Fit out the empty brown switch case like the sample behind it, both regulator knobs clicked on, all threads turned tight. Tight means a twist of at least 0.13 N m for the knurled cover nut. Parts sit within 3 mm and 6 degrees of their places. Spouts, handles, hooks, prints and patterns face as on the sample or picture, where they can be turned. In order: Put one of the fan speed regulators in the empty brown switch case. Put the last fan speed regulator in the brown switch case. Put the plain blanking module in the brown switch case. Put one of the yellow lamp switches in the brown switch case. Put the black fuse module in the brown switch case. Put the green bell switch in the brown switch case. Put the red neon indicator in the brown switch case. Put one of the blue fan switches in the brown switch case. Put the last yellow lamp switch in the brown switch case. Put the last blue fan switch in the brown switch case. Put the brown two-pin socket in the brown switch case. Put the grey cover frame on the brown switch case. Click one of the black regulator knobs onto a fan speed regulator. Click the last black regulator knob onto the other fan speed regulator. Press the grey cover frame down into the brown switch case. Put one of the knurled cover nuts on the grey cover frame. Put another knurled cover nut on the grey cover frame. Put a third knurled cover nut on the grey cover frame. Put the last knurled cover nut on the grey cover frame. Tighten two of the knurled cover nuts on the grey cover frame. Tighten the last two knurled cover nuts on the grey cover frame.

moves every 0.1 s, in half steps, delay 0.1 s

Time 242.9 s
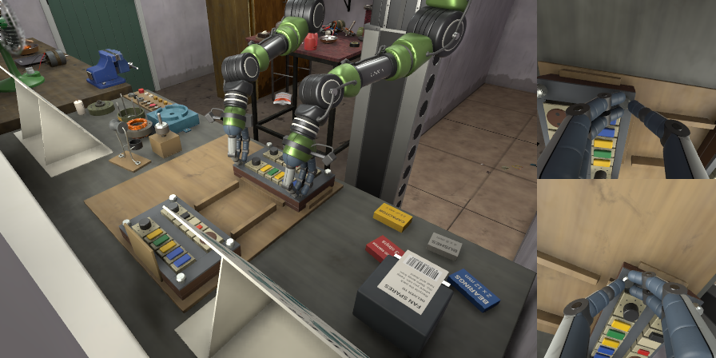C537 R479623443500600499526501596005t500489645i512511647m488511647e531549530 L516624405500600500434500425004t500511645i512490646m488490646e602549459

R503488504502468501500 L503486502500468500500
R503490502502428501500 L503490502500430500500
R503494502501394498500t500499500i500501500m500501500 L503494502500394500500t500501501i500501500
R502498501498374499500t500498501 L502498501500374500500t500502501i500497501m500499500
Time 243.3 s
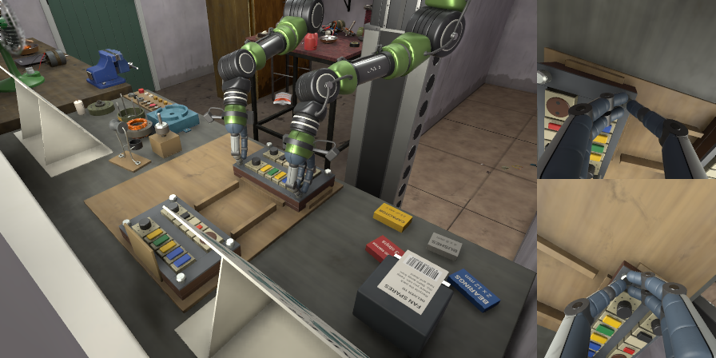C537 R479622443500600501502499600001t500491645i512509646m488508646e530549529 L517622405500600501453501412000t500509645i512493645m488490646e601549459

R503498499498364499500 L501498498498364499500
R503498499498360499500 L501498498498360499500
R503496499498360499500 L503498499498360499500t500501500
R503498502499360497500 L505498503501360498500i500499500
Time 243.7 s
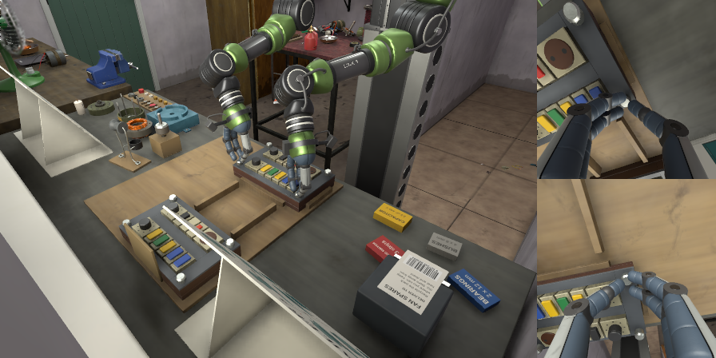C537 R479622443499600500430499571004t500489646i512510646m488510646e522545522 L517622405499600500531501405003t500511646i512491646m488489646e591545456

R504496505501360498500 L505496503501360498500
R504496505501360498500 L505496503501360498500
R504496505503360499500 L505496503501360498500
R503498504503360499500 L504496505501360498500
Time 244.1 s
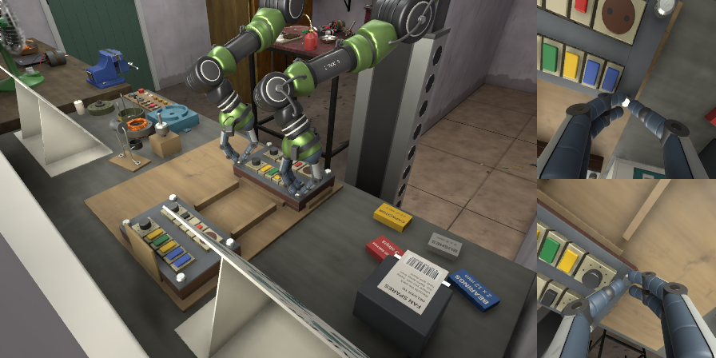C537 R479622444500600499400499496004t500489646i512510646m488510646e513538509 L517622405499600500591501459004t500511646i512490646m488489646e577537449

R503498504502360501500 L504496505501360498500
R502496505500360500500 L503496504501360498500
R502496505500360500500 L503496504503360499500
R501496503502360501500 L503496504502360501500
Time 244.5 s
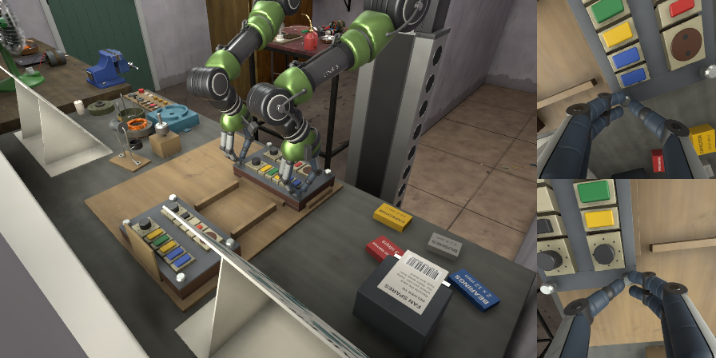C537 R479622444500600499436499423004t500489646i512510646m488510646e510530498 L517622406500600499592500540004t500511646i512490646m488489646e569529440

R503496504502360501500 L503496504502360501500
R501496503502360501500 L503498504500360500500
R500496504502360501500 L503498504502360501500
R498498503502360501500 L500498504502360501500
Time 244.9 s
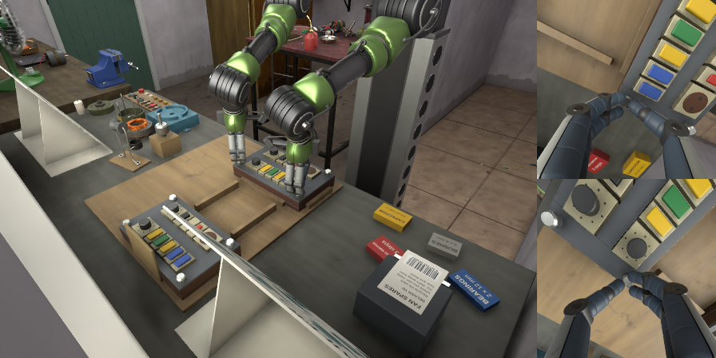C537 R479622444500600499514499401004t500489646i512510646m488510646e517532498 L517622406500600499532501595004t500511646i512490646m488489646e575532437

R499498502502360501500 L500498504502360501500
R499498502501360503500 L499498502502360501500
R501498503499360502500 L499498502502360501500
R501500503499360502500 L499498502499360502500
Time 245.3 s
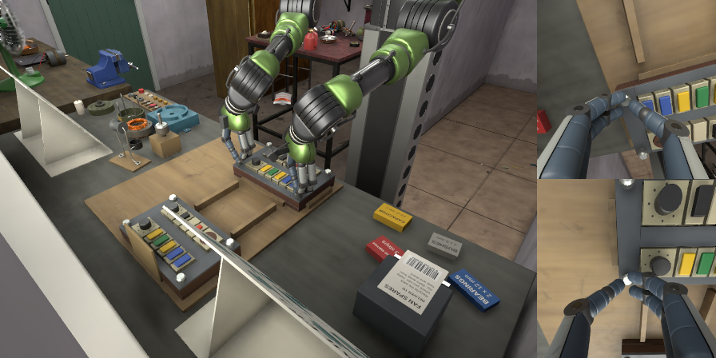C537 R478622444501600500583499444004t500489646i512510646m488510646e526541508 L517622406501600500451501587004t500511646i512490646m488489646e588540442

R500498500499360502500 L499498502499360502500
R500498500499362502500 L500498500499360502500
R500498500497366501500 L500498500499366502500
R500500500497374501500 L500500500499374502500
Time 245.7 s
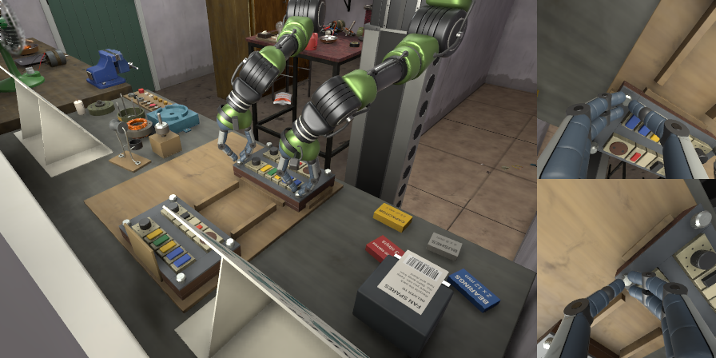C537 R478622444501600501597499523004t500489646i512510646m488510646e531547522 L517622405501600501402501522004t500511646i512490646m488489646e599547452

R501500498497388501500 L500500500497390501500
R501506498497424501500 L498506499497424501500
R500514500497468501500 L497512501499468502500
R501514503500524500500 L501514503500524500500
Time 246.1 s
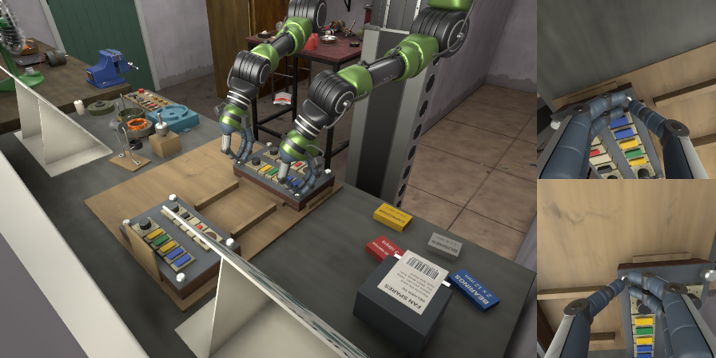C537 R478622443500600500567500574004t500489646i512510646m488510646e533549529 L516622405500600500407500464004t500511646i512490646m488489646e604549458

R500508504500570500500 L503508504500570500500
R500504504500604500500 L503504504500602500500
R500504504502624501500i500500501 L503504504499624502500
R499504506502636501500 L502504505501636503500
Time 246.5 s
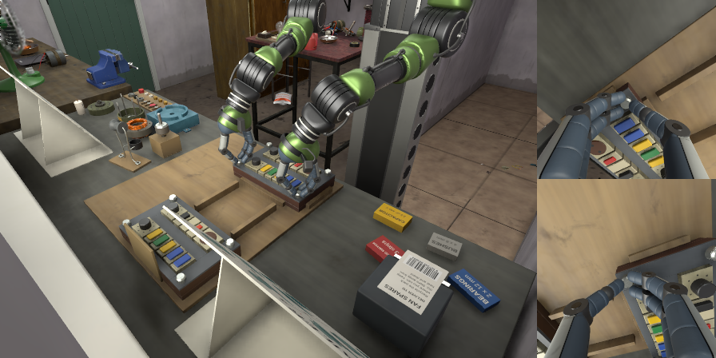C537 R478623443501600500591499542005t500488646i512510646m488510646e532548527 L516624405501600500400501503005t500512646i512490646m488489646e602548456

R499504506502640501500 L503502506502642501500
R501504507501642503500m500500501 L503502506502642501500m500501500
R502502505503642502500 L504502505503642499500t500499500
R503502506503644502500 L504502505503642499500
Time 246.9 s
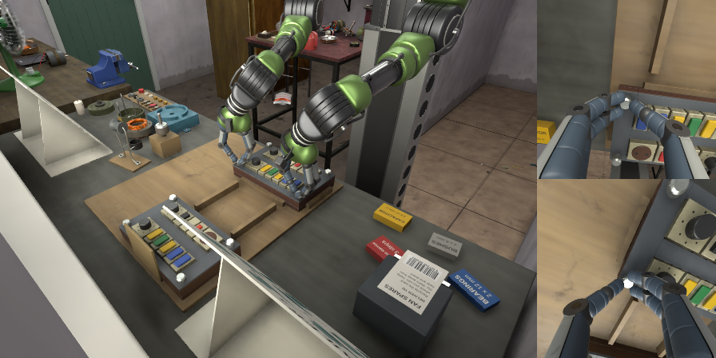C537 R478624444501600499593499463006t500488646i512510647m488511647e529544515 L516624406500600498434502575005t500512646i512490646m488489646e594544447

R503502506504644500500m500499500 L507502504503642499500t500498500
R503502506504642500500t500502499 L507502504503642499500
R504502505503642499500i500501501 L507502504504642497500i500500501
R504502505503642499500 L505502503502642497500m500501501
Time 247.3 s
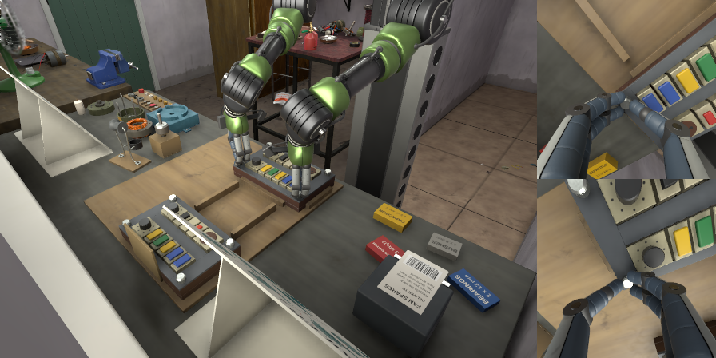C537 R479624444500600499535499406006t500487646i512509646m488511647e521536501 L517624406499600498511502599006t500513646i512490646m488489646e581536438

R504500505503642499500t500503499i500502501m500498499 L506500501502642497500t500497499
R504500505503642499500 L506500501502642497500
R504500505504642497500 L506502501501642498500t500496499
R503500504504642497500t500504499 L506502501501642498500
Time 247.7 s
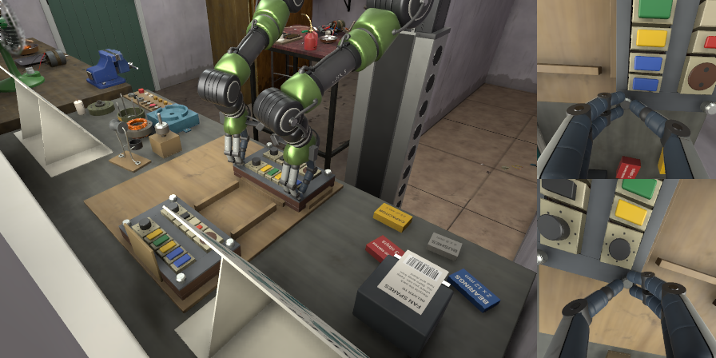C537 R479624444499600498454498411006t500487646i512510647m488510647e512528494 L517624405499600499581501559006t500513646i512489647m488489647e569527436

R503502502502642497500 L506502501501642498500i500501499m500502499
R503502502501642498500i500502500 L504502500499642497500t500496499
R503502502501642498500t500504499 L504502500499642497500t500496499
R502502501501642498500i500503500 L503502502499642497500
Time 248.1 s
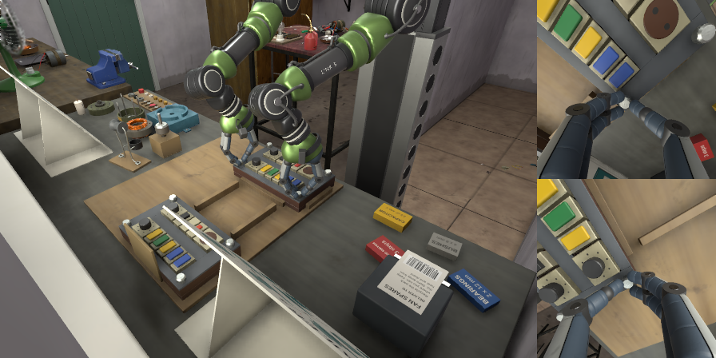C537 R479624443499600500403499475006t500488646i512510646m488511647e509531501 L517624405498600500598501480006t500512646i512488647m488490647e570531443

R502502501501642498500 L506504506499644497500i500503499m500500499
R502500501500642500500t500505499i500502501 L507504508499644497500t500497499i500504499m500499500
R501502503498642499500m500497499 L504504505498642499500i500505499
R499502502498642499500 L501504503498642499500
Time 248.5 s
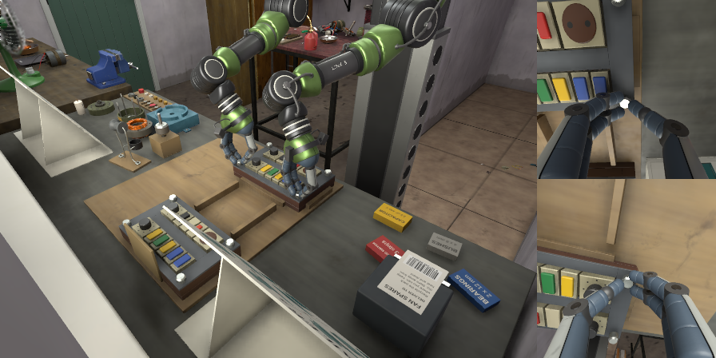C537 R479624443499600501416499555007t500488646i512512647m488511647e516541514 L517624405499600501550501414004t500511646i512488647m488491646e582541452

R497502501498642499500m500497499 L501504503498642499500i500504499
R497502501500638500500i500498500 L501504503498638499500m500498501
R498502503499630502500 L503504504499630502500
R498502503499616502500i500498500 L503504504499614502500
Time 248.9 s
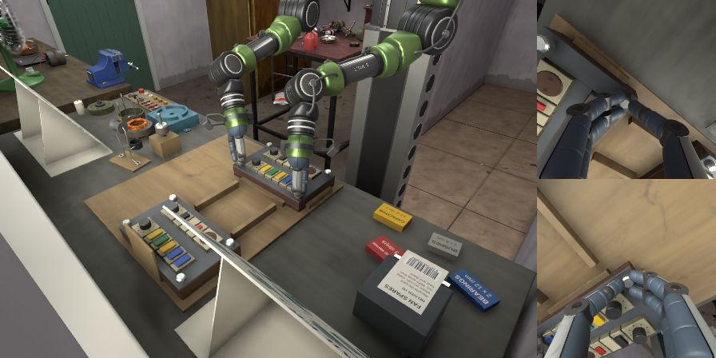C537 R479624443501600501483499599005t500489646i512512647m488510646e526547525 L517624405501600501471501404004t500511646i512490647m488491646e596547458

R501504503497578501500t500504498i500498500 L503504504499578502500
R501504503 Lm500498501
hold
R501504503502504501500t500503499 L503504504500504500500
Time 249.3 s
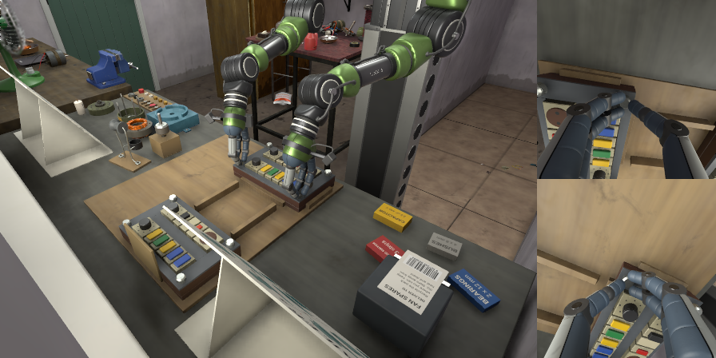C537 R479624443500600499526500597004t500490645i512510647m488510646e531549529 L516624405500600500434500425004t500511646i512490647m488490646e602548459

Li500503498m500497501
Rt500502499i500499499
Lt500498499
R503498504 L503498502
R503490504t500501500 L503490504
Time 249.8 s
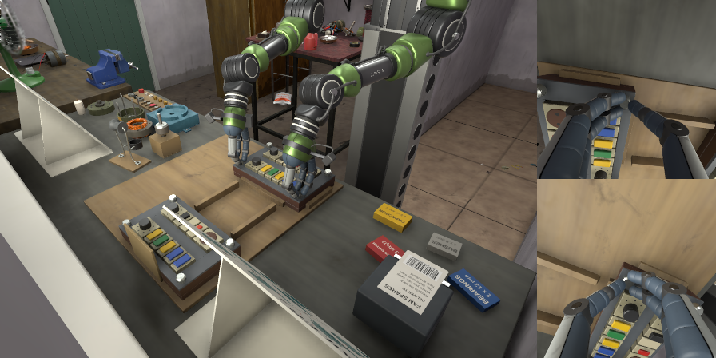C537 R479624443500600500527500596004t500490645i512510647m488510646e531549529 L516624405500600500433500426004t500511645i512490646m488488647e602549459

R503488504500476500500 L503486502500476500500t500498499i500502500m500501500
R503490504500438500500 L503488502500438500500
R503492504500404500500t500499500m500499500 L503492502500404500500t500500499m500502499
R503496502500382500500i500501500m500501500 L503498502500382500500t500502501i500499501
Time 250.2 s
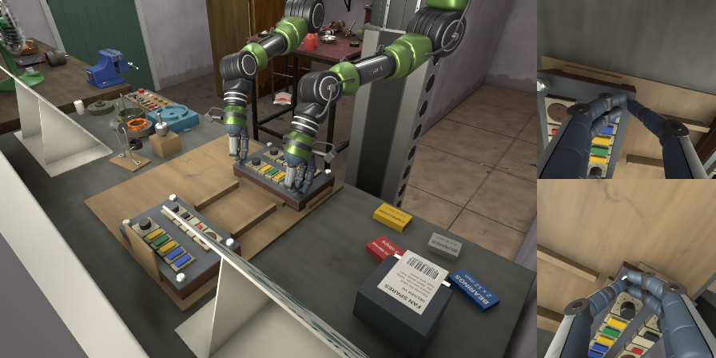C537 R479622443500600501514499599002t500491645i512510646m488509646e530549529 L517622405500600500444500417002t500509645i512492646m488488647e602549459

R503498499498370499500t500498501 L503498499498370499500i500498501
R503498499498366499500 L501498498498366499500
R503498499498364499500 L501498498498364499500
R503498502498366499500 L503498502500366500500
